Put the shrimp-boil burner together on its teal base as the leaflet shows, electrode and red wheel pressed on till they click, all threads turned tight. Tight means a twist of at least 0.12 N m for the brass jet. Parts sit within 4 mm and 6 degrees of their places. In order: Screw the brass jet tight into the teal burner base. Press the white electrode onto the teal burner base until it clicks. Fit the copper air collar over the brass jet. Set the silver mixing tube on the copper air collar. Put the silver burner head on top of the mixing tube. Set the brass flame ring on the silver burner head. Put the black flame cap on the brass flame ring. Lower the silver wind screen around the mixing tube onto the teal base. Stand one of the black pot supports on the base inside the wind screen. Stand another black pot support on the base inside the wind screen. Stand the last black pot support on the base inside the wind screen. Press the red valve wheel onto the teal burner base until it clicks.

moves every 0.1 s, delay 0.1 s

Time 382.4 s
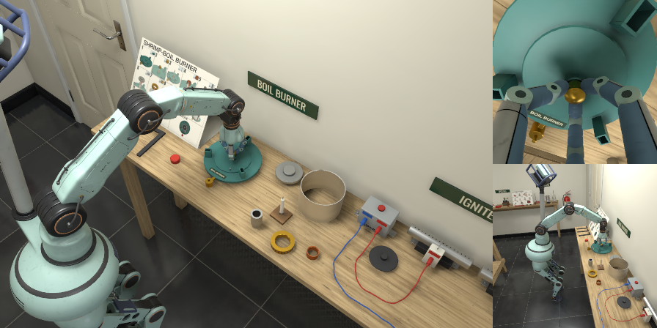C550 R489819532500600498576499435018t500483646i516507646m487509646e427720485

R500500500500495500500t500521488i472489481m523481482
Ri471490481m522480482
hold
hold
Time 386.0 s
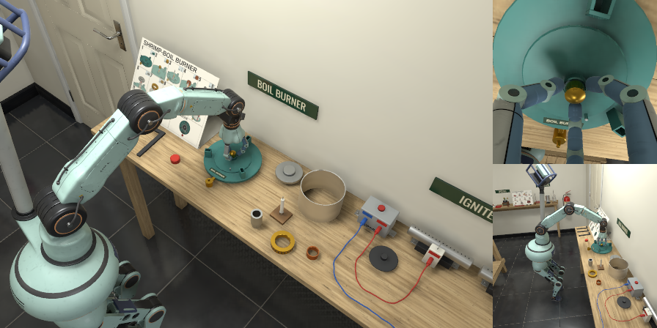C550 R489819532499600498559499419031t500477646i521512647m480512646e427720485

hold
R500491500t500503499i494497498m504497498
R501482499501500499500t500514494i480489490m518489490
R510474497505501494500t500506498i491495496m508495497
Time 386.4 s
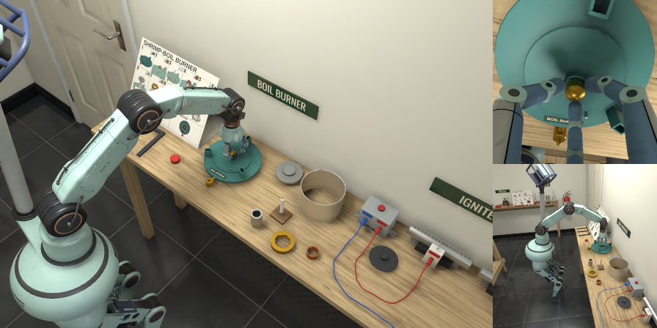C550 R490816532500600499559499419018t500482645i514508644m486508644e426718484

R520471494509502488500t500516493i481489488m519489489
R532477490512502482500t500493504i510506506m491505506
R541486487513503479500
R544490481512504480500
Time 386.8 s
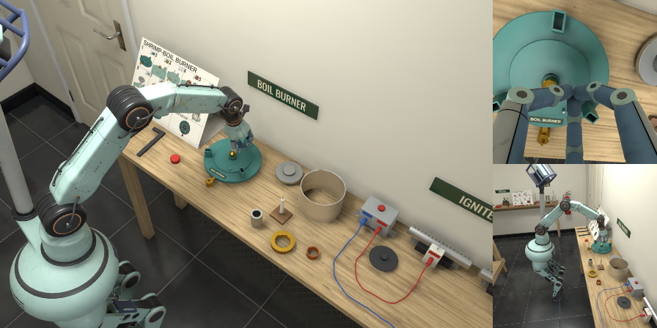C550 R503806529524596514556499417015t500483645i513507645m488507645e423709476

R544490475510504481500i505503502
R540489467507505484500
R535489462503506489500m499501500
R531489457500506496500
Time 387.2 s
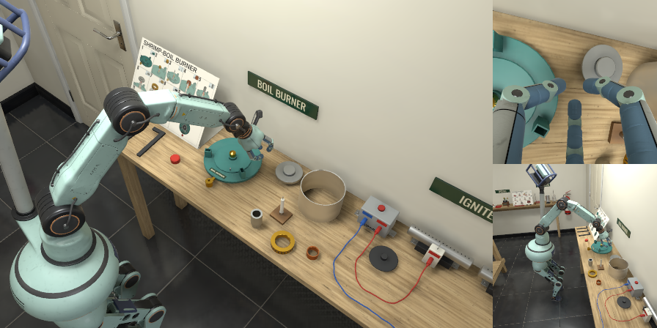C550 R521801516546586522549496413024t500479647i517510647m483510647e424706468

R527490456497506502500
R522491454494505508500
R517491453493505513500
R512492456493505517500
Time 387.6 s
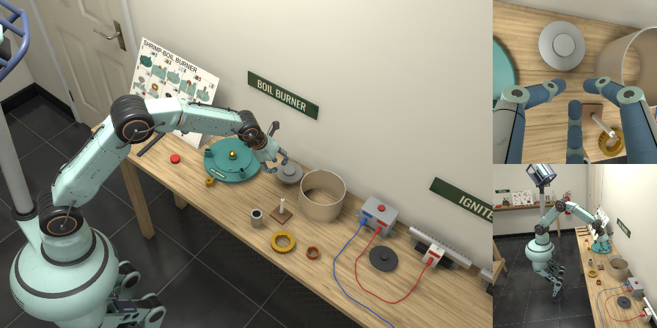C550 R531797496538592512543495410025t500479647i517510647m483510647e430709462

R508493459494505518500
R506495461495504518500
R504496463495504517500
R503500467496503516500
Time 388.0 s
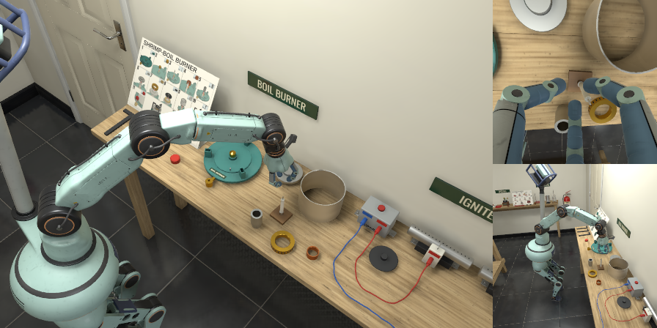C550 R533795478513599503538498407025t500479647i517510647m482510647e441720458

R502505471497502513500
R502510483498501508500
R501510494499501503500
R500507500
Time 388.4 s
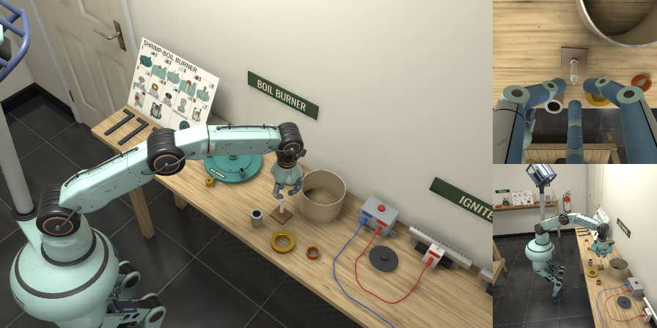C550 R534798470500600500536500407025t500479647i517510647m482510647e448730455

R499503500
hold
hold
R500507501
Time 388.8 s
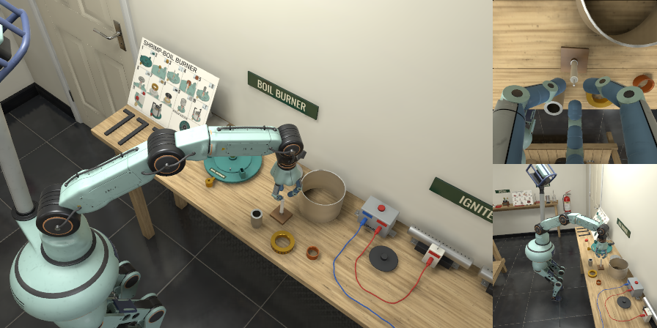C550 R533798470500600500535500406025t500479647i517510647m482510647e448730455

R500516500
R499528500
R499536499
R499536500
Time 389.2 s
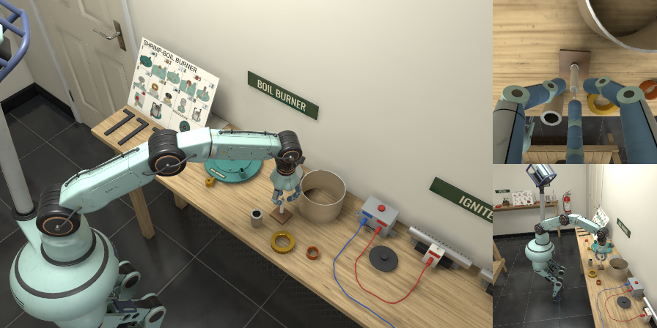C550 R533809470500600500535500407025t500479647i517510647m482510647e449731455

R500531500
R500521500
R500513500
R500505500
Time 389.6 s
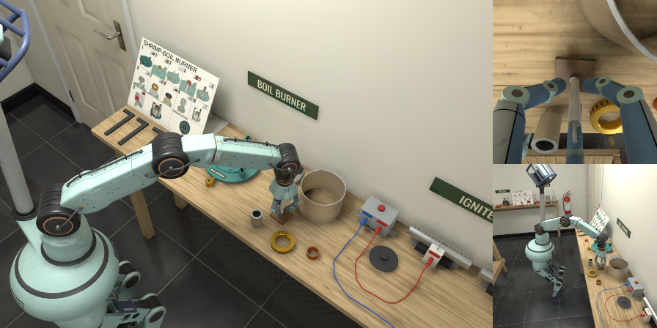C550 R533819470500600500536500407025t500479647i517510647m482510647e450734456

hold
R500500500
hold
Rt500505500i495497500m504497500
hold
Rt500505500i495497500m505497500
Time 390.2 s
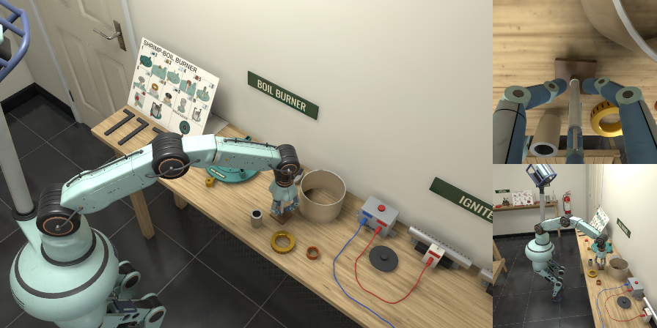C550 R533820470500600500536500407018t500483647i514508647m485508647e450734456

Rt500505500i495497500m505497500
Rt500505500i495497500m505498500
Rt500505500i495497500m505497500
Rt500501500i498499499m501499500
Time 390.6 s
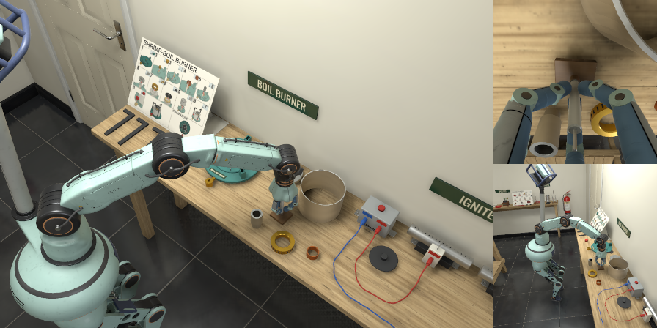C550 R533820470500600500536500407009t500487647i511506648m489506647e450734456

Rt500515491i480489486m518489487
Rt500528480i466480468m533481469
Rt500532476i463478461m537479462
Rt500526482i468480471m532482472
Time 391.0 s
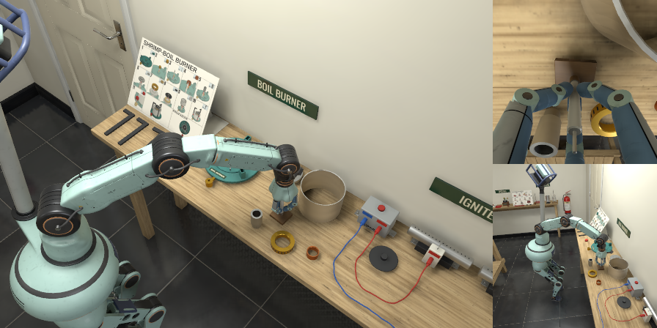C550 R533820470500600500536500407005t500489646i508506646m491505646e450734456

Rt500525483i469480472
hold
hold
R500491500
R499481500
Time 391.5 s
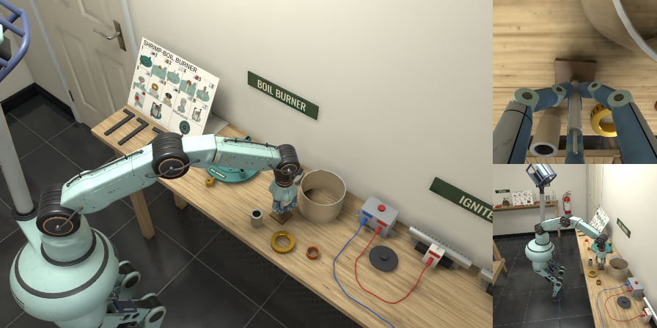C550 R533820470500600500536500407005t500489646i508506646m491505646e450734456

R494470505500499500500
R488464512
R479466522500498500500
R470472531500496500500
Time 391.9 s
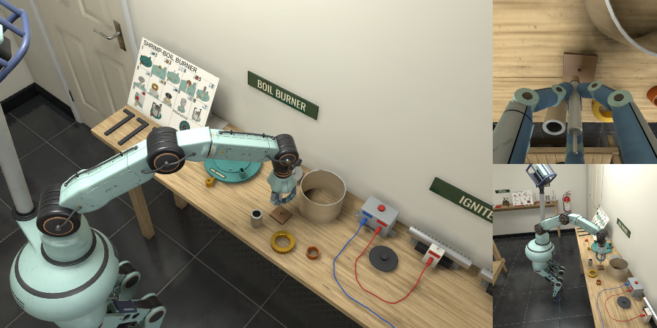C550 R530806473500600500536500407005t500489646i508506646m491505646e444724457

R465479537500496501500
R463485538500496501500
R463491538500496501500t500528480i466477466m535481467
R463495538500496500500t500527481i468478469m533482470
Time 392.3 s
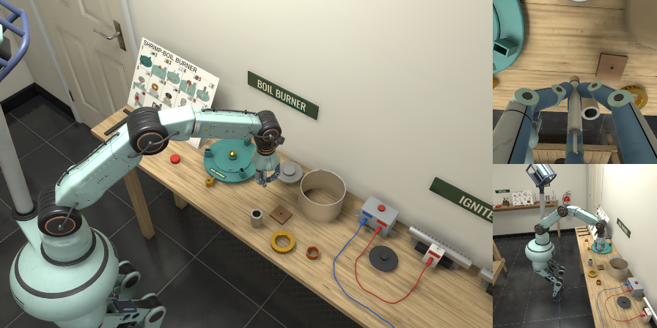C550 R514798489500600500542500409005t500489646i508506646m491505646e433712464

R462501539500496500500t500526482i468479470m533482471
R463505538500496501500t500525483i469479472m531483473
R464511538500496501500
R466516536500496501500
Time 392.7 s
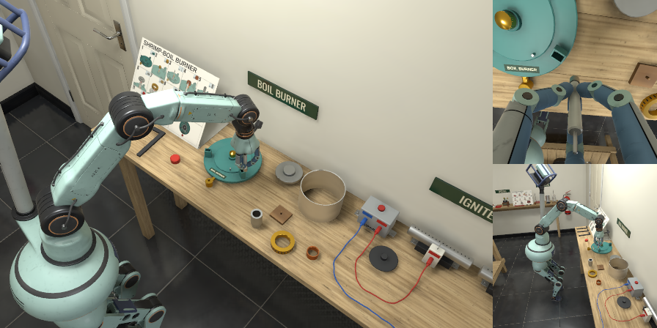C550 R498799506500600499548499412005t500489646i508506646m491505646e424706470

R474520527t500527481i468478469m533482470
R482523518501498500500t500526482i468478470m533482471
R492520509t500525483i469479472m531483473
R498513503
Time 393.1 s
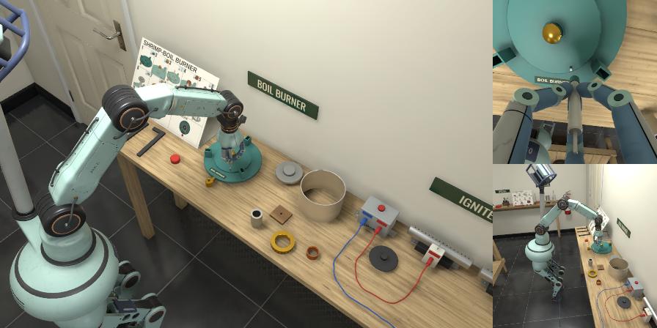C550 R488808516500600500551500414005t500489646i509506646m491505646e422707474

R500507500
hold
hold
hold
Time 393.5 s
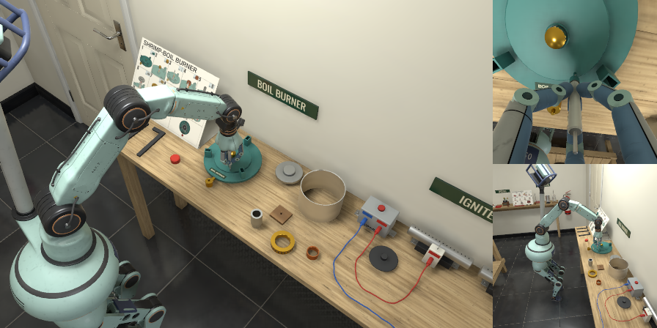C550 R487811516500600500551500414005t500489646i509506646m491505646e422708475

R500501500
R500503500
R500505499
R500506499
R499506500
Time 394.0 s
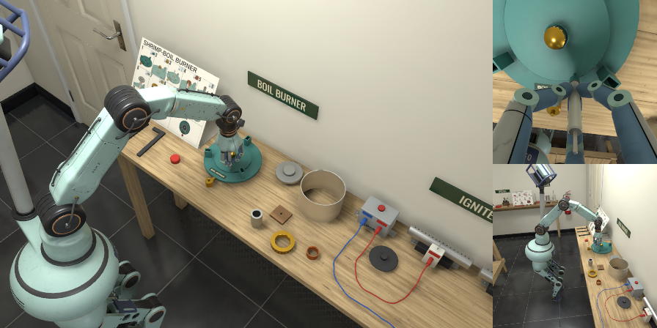C550 R487812516500600500551500414005t500489646i509506646m491505646e423708475

R499505500
R500504500
R500505500
R500504500
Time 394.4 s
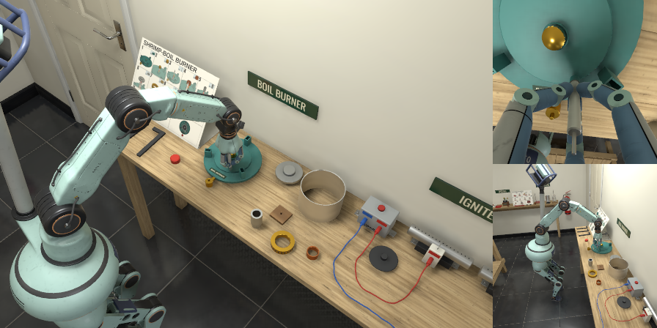C550 R487814516500600500551500414005t500489646i509506646m491505646e423709475

R500504500
R500503500
hold
hold
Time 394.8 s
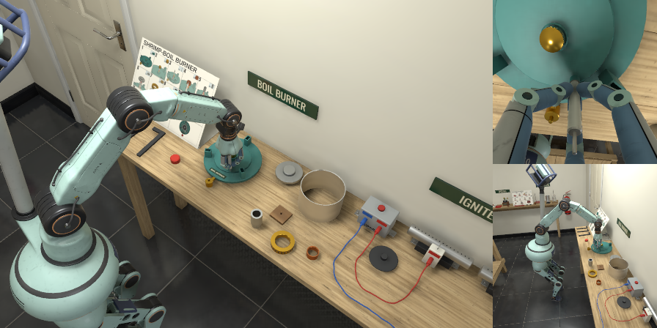C550 R487816516500600500551500414005t500489646i509506646m491505646e424709475

R500502500
R500503500
R500505500t500527481i468477469m533482470
R500507500t500530478i465476464m536480465
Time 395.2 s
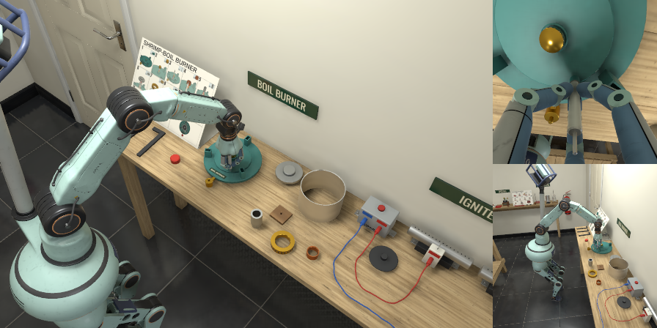C550 R487816516500600500551500414005t500489646i509506646m491505646e424710475

R500508500500500500500t500533475i462475458m538478459
R499509500t500534473i461474455m539478457
R499510500
R500511500m539478458
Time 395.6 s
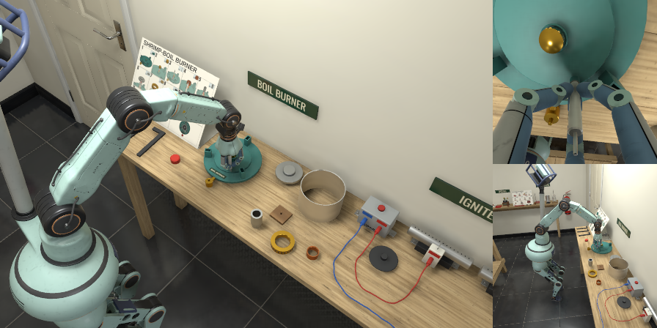C550 R487816516501600501551500414004t500490645i509506646m492505645e424710476

Ri460476455
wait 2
R500507499
R500504499
R500500500
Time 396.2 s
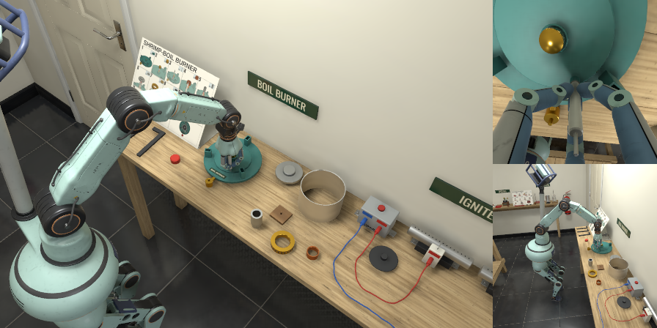C550 R487816516501600500551500414004t500490645i508506646m492505645e424710475

R500497499
hold
Rt500531477i462477461m536479463
Rt500533473i460476455m539477457
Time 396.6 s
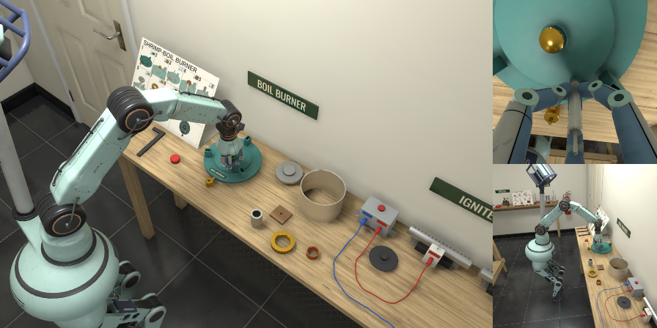C550 R487816516500600500551500414004t500489645i508506646m492505645e424710475

hold
R500500500t500534473
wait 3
Rt500530478i464478464m535480465
Rt500514492i482489488m517490488
Rt500499500i500500501m500500501
Rt500497500i502501500m498501500
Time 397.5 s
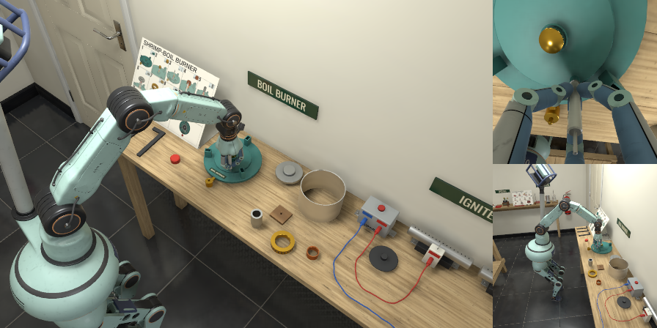C550 R488816516500600500551500414006t500489645i509506646m491505646e424710475

Rt500496500i503502500m497502500
Rt500494500i507503499m494504499
Rt500494500i507503499m494504500
Rt500497501i505502500
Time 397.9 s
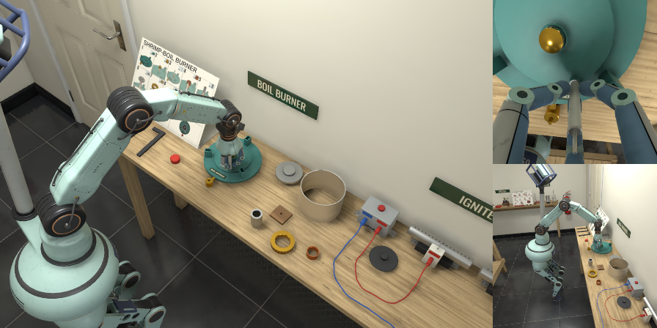C550 R487816516500600500551500414017t500483646i514509646m486508646e424710475

Ri502501501m498501501
hold
hold
hold
R500490500t500496500i502501500m497502500
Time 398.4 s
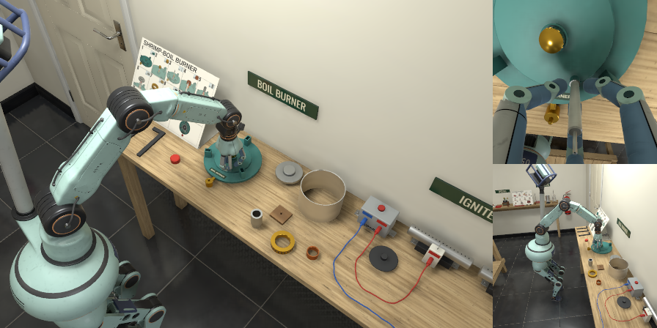C550 R487816516500600500551500414023t500481647i517510647m483510647e424710475

R499479499t500484500i513507500m487508500
R499466499t500481500i516509500m483510500
R501458498501501500500
R506459490506508498500m493504500
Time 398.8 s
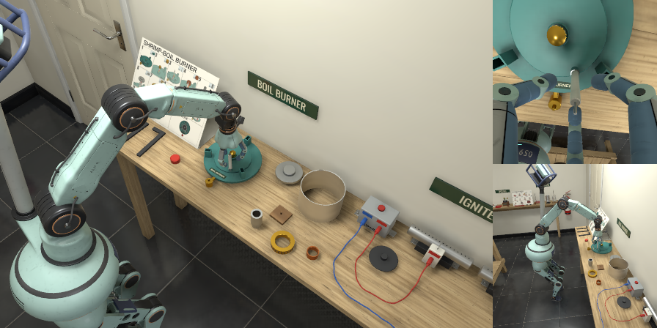C550 R487803516500600501551501414057t500463647i531518647m469518647e420705473

R512466481511516495500
R517481473513521495500
R521495470513524497500
R522504469513524497500
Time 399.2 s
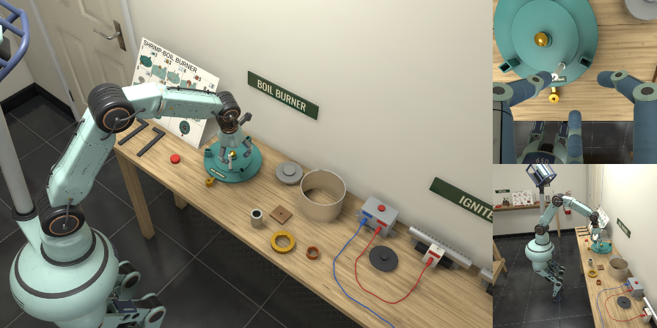C550 R495794506509598517524514404062t500461647i533519647m466520647e416697463

R521506470512524497500
R519506470511525497500
R518506472511525497500
R518506473511525496500
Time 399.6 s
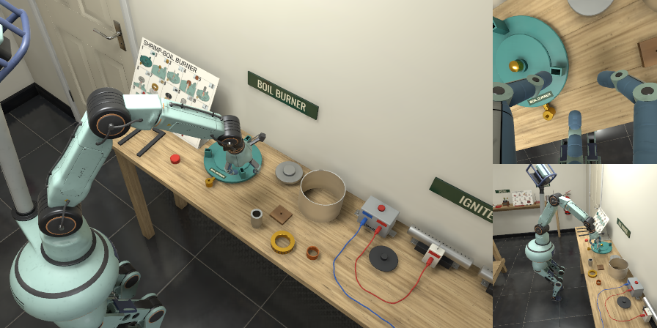C550 R504796494522593529489531406062t500461647i533519647m466520647e416695456

R519506473510525496500
R518506473509525496500
R517506474509525495500
R518506474508526495500
